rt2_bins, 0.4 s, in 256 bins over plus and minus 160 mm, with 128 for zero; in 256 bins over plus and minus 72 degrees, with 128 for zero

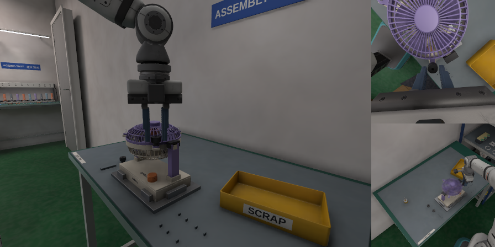R 400 -322 169, 0 0 -100, 71 -71 0, 26. Base. Camera 98 -593 275, 83 53 -19, 54 -84 1

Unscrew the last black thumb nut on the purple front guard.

0 127 130 128 127 128 62 231 128 128 128
